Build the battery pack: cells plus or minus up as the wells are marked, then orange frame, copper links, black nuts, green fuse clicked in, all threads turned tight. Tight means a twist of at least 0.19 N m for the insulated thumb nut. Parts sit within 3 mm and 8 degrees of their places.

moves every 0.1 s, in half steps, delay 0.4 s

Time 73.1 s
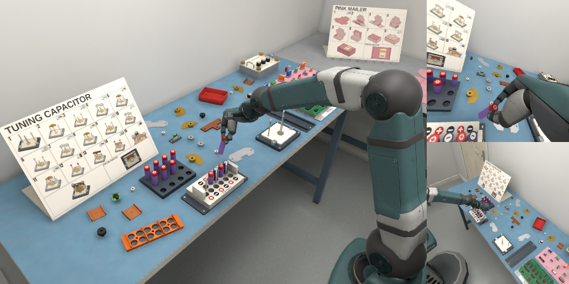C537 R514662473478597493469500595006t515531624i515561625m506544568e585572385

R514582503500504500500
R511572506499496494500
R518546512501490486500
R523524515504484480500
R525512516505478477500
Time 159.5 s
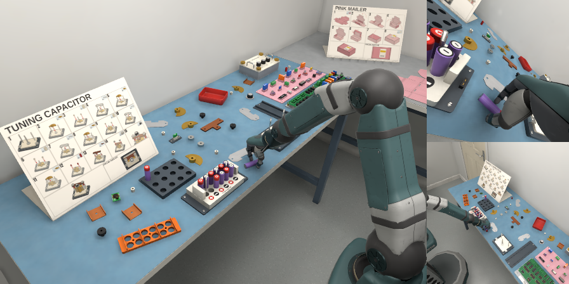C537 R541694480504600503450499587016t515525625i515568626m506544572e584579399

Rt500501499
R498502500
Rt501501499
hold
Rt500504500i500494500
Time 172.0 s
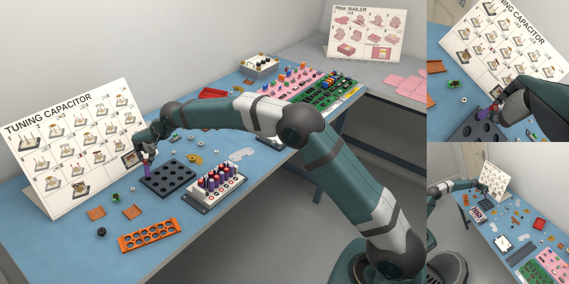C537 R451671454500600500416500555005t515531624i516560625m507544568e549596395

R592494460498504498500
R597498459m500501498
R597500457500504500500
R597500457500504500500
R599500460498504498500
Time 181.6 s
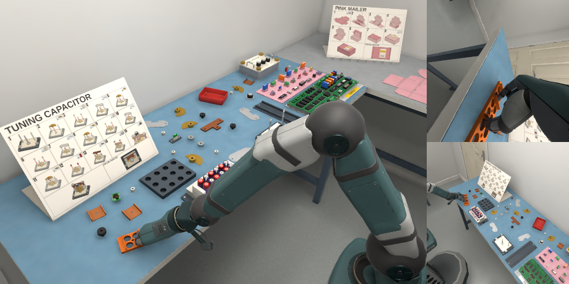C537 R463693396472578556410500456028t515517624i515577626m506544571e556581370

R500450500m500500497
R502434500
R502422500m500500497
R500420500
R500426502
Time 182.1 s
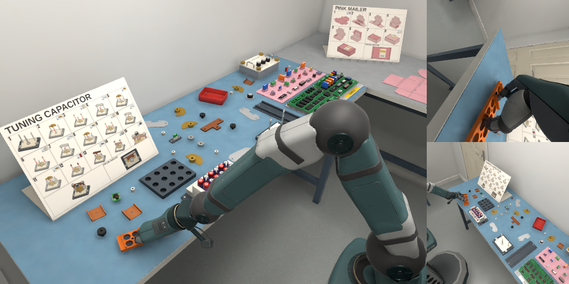C537 R462689396472578556410500456028t515517624i515577626m506544567e558580370

R500440502m500501499
R500458502
R500476500
hold
hold
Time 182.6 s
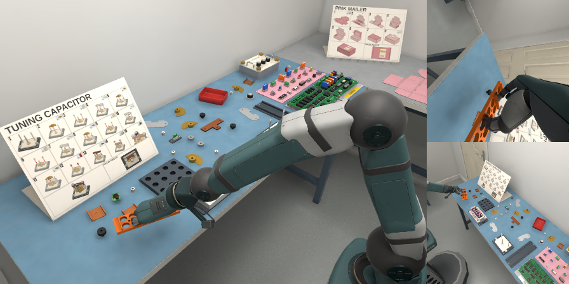C537 R463672396472578555410500456028t515517624i515577626m506544564e570573367

hold
B500500498
B500500493
B500500485
B500500477
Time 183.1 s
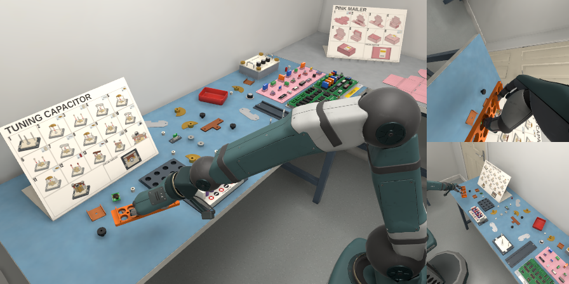C537 R463664396472579555410500456029t515517624i515577626m506545563e573572366

R500498502 B499500470
B499500463
R502500502 B499500456
B500500450
B500500444
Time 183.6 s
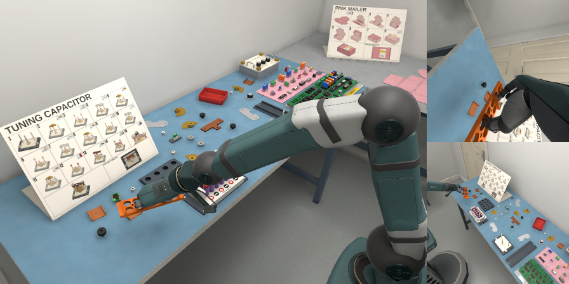C537 R465664402475578557409500459029t515517624i515577626m506545563e574572368

B499500438
R502498500500500500500 B499500433
R502498500 B499500429
B499500426
B499500422
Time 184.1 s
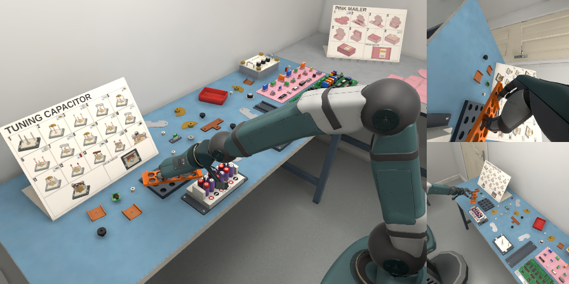C537 R478664431486578561402500478029t515517624i515577626m506545563e578572375

B499500420
R502500502 B499500418
B499500417
B499500416
B499500417
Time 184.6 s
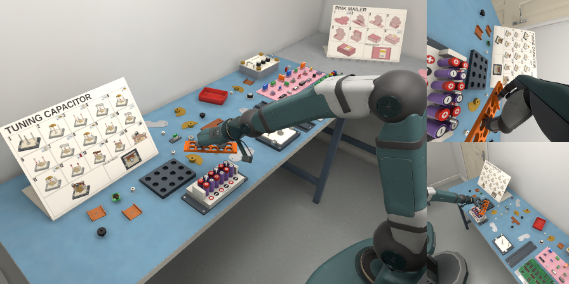C537 R506664466504578562400500506029t515517624i515577626m506545563e586572384

B499500418
B499500420
B499500423
B499500426
B499500430
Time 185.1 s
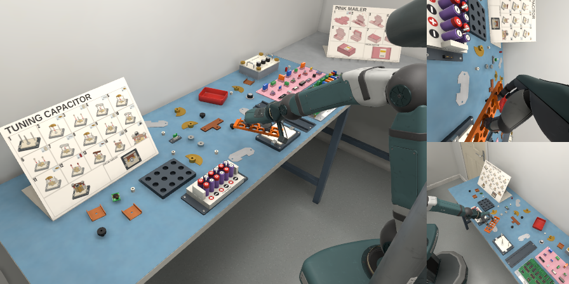C537 R548664494523578558407500537029t515517624i515577626m506545563e598572391

B499500434
B499500440
R500498500 B499500445
B499500451
R498500500 B500500458
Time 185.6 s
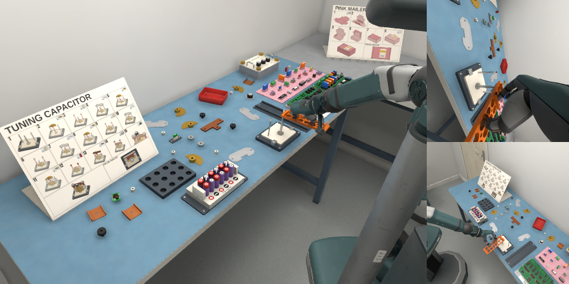C537 R591664508538578549421500562029t515517624i515577626m506545563e610572394

B500500465
B500500472
B499500479
B499500487
R498498500
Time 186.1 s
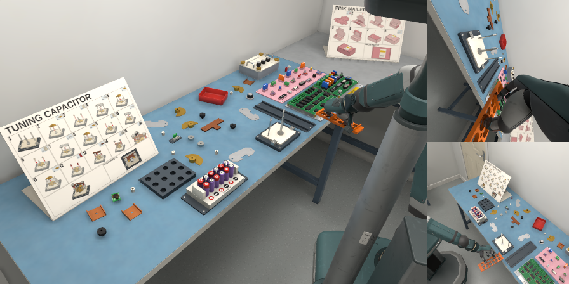C537 R620664509547578541434500575029t515517624i515577626m506545563e619572394

B505500502
B513500509
R502502502 B523500517
B532501524
B541501530
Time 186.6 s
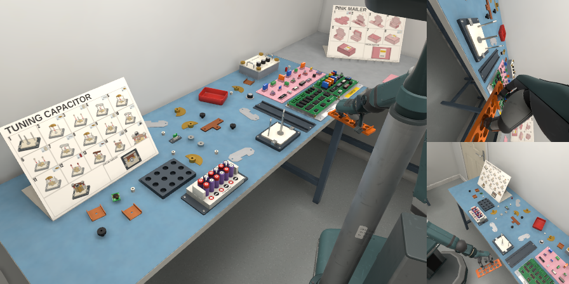C537 R629664509549578538438500579029t515517624i515577626m506545563e622572394

B549501534
R500502502 B555502539
B560503544
B565503545
B568503545
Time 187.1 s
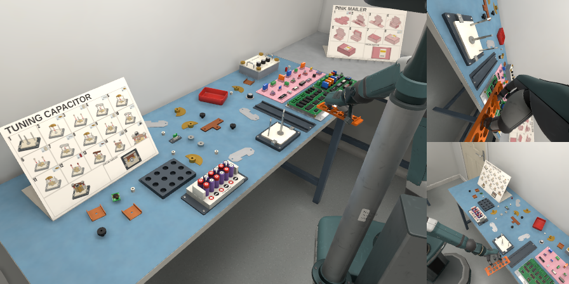C537 R621664525546578542432500574029t515517624i515577626m506545563e623572407

R500500502 B568503546
B567503547
B566503546
B562503543
B558502539
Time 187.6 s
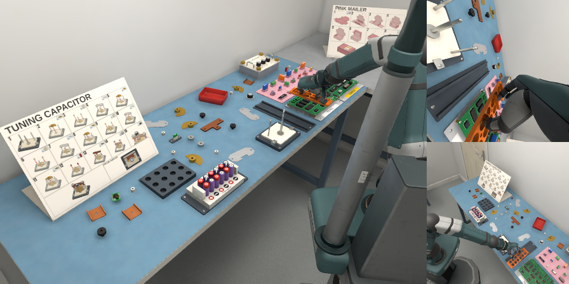C537 R602664553538579549422500562029t515517624i515577626m506545563e622572440

B552502535
B545502531
B536501525
B527501517
R504498499 B518501512
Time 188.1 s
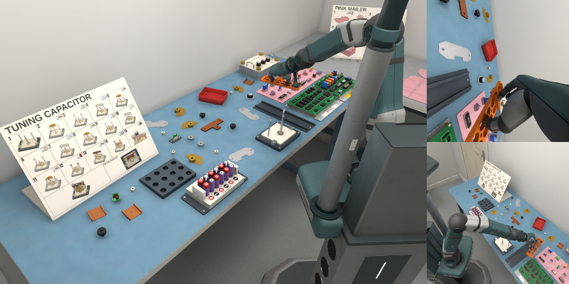C537 R574664584529579555412500547029t515517624i515577626m506545563e615572473

R502498498 B508501506
hold
hold
hold
hold
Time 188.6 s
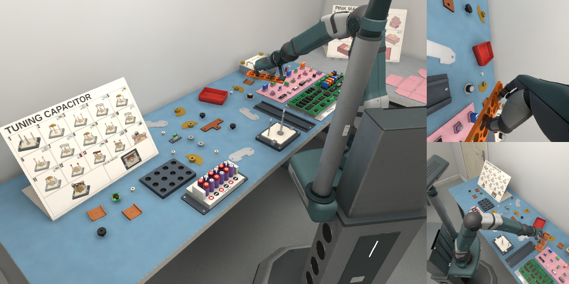C537 R561664595525579557408500540029t515517624i515577626m506545563e609572490

hold
hold
hold
R494500489500498500500
R485500474500496500500
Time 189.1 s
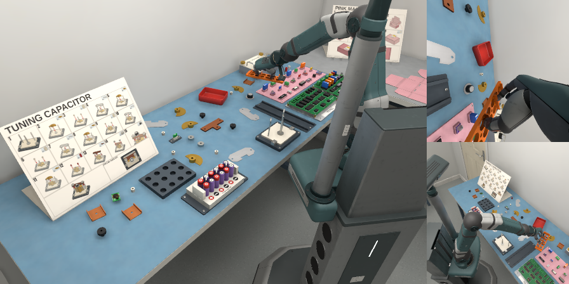C537 R561664595525579557408500540029t515517624i515577626m506545563e609572491

R473498453500492500500
R462500437500488500500
R452500420500484500500
R446500411500480502500
R444500408500480502500
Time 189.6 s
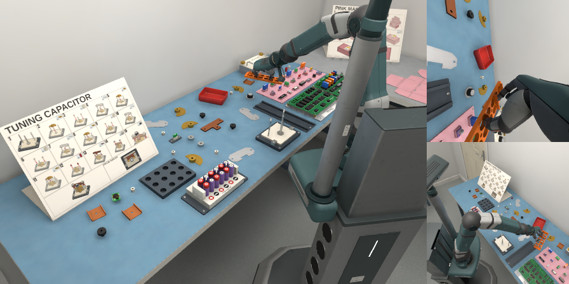C537 R558664591523579557407500538029t515517624i515577626m506545563e609571489

R444500406498480502500
R442500406498478500500
R442500406500476500500
R442500406500476502500
R442500406498476502500
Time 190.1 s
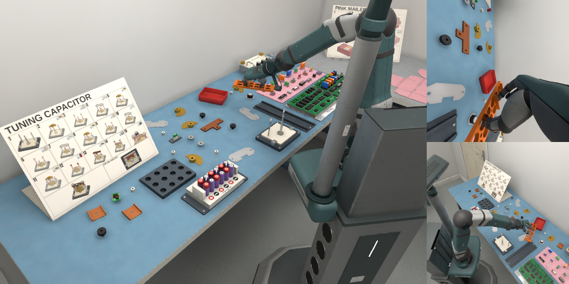C537 R545664569513579561402499522029t515517624i515577626m506545563e611568479

R442500406498476502500
R443500404498476502500
R443500404498476502500
R447500403498476502500
R456500399498476502500
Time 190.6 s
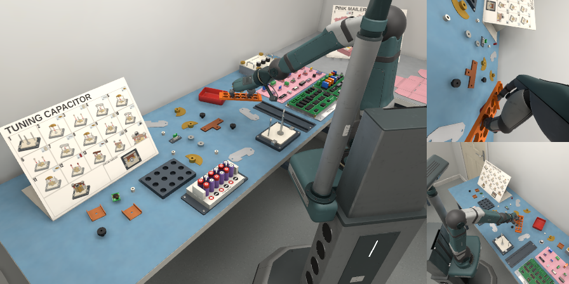C537 R530664545499579562400499501029t515517624i515577626m506545563e613567472

R469500395498476502500
R480500391500474500500
R489500389500474500500
R493500388498474502500
R495500389498474502500
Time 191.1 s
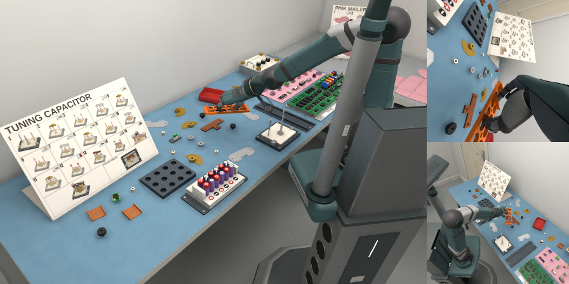C537 R517664520485579559402497479029t515517624i515577626m506545563e615567468

R495498389498474502500
R496500387496474499500
R496500387498472500500
R495500389498472500500
R495500389498472500500
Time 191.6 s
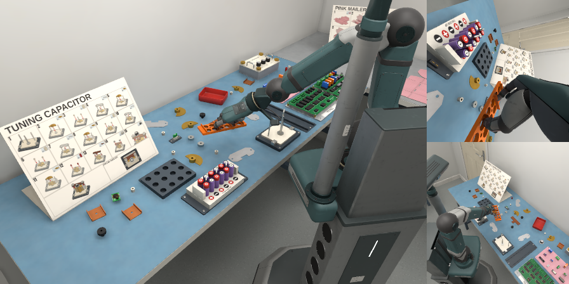C537 R514664491471579554410497456029t515517624i515577626m506545563e621566464

R495502390498474502500
R496506405498478502500
R498512424498482500500
R499514449498488500500
R500512471498494500500
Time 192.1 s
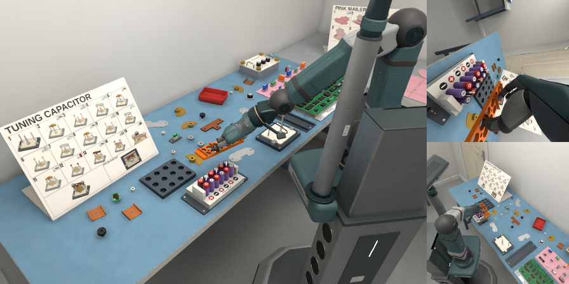C537 R512664462459580544424496435029t515517624i515577626m506545563e623566464

R501506486
hold
R500500498
hold
hold
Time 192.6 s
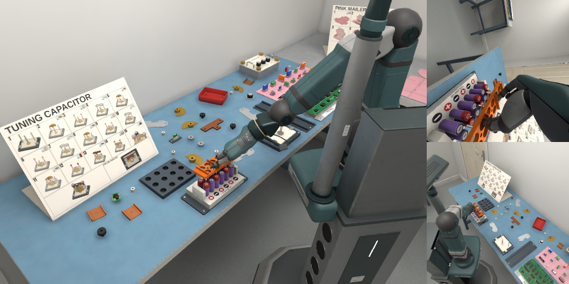C537 R511667448454580538432496427029t515517624i515577626m506545563e619566463

R498504498500498500500
R497512493
R495516493
R497518495
R500518498
R502520500
R500520500
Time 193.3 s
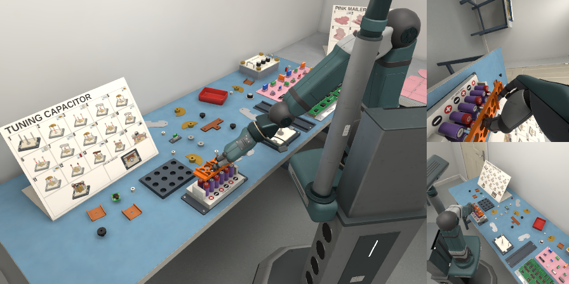C537 R511668447454580538432496426029t515517624i515577626m506545563e617566463

R500520500
R500516500
R500512500
hold
hold
